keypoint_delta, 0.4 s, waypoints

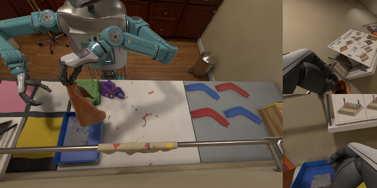R -442 617 275, 74 64 -21, -27 0 -96, 60, tips 15 9 124, 21 84 125, 4 85 125. L -227 397 238, -44 76 -48, 52 65 56, 0, tips 13 -37 125, 21 -49 125, 6 -49 126. Base. Camera 905, 8 89 45, 100 -9 0

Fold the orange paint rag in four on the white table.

R500500500501500504499500495t500500500i500500500m500500500 L500500500t506463481i497524487m499513493
